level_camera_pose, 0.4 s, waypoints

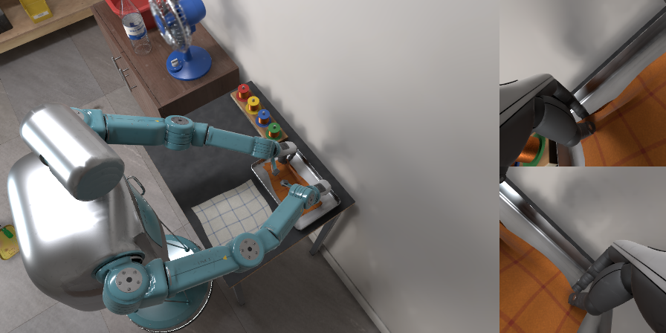R 231 1224 506, 4 100 3, 82 -5 57, 0, tips 14 33 124, 18 46 124, 7 45 63. L 125 1224 658, 4 100 3, -82 5 -57, 0, tips 16 -39 122, 17 -55 124, 7 -45 63. Base. Camera 1250, -1 89 46, 100 2 0
R558806376504600503582495557000t500500500i500500500m500500500 L531806414504600503418505443000t500500500i500500500m500500500 B500500500

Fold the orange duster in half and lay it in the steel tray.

R559806377507600505582492557017t501487500i498526502m500499507 L533806415507600504418508443018t499519502i498481502m499503508
